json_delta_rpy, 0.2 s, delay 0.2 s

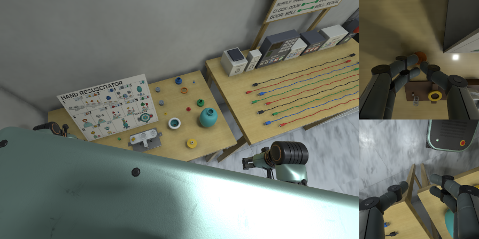R 270 -275 918, 0 0 -100, -16 99 0, 35, tips 0 -27 146, 12 25 146, -12 25 146. L 227 609 745, 0 0 -100, 43 -90 0, 0, tips 0 10 145, 12 -9 147, -12 -5 146. Base. Camera 110 13 1605, 41 8 -91, 20 -98 0

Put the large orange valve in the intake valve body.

{"right": {"grip": 0.28}, "left": {"position": {"x": 0.2, "y": 1.8, "z": 4.4}, "index": {"index_x": 0.0, "index_y": 1.0, "index_z": -0.6}, "middle": {"middle_x": 0.0, "middle_y": 1.1, "middle_z": 0.4}}}
